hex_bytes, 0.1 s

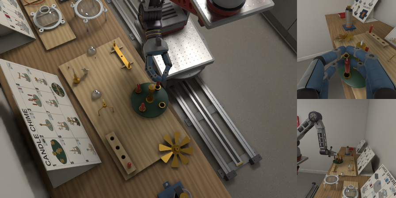R 117 1007 522, 19 40 -90, -98 0 -20, 0, tips 18 -7 146, 18 6 146, -18 15 146, -18 -12 146. Base. Camera 1143, 7 92 39, 100 -7 0

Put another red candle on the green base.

800800800800800800FF9800800800800800800800800800800800800800800800
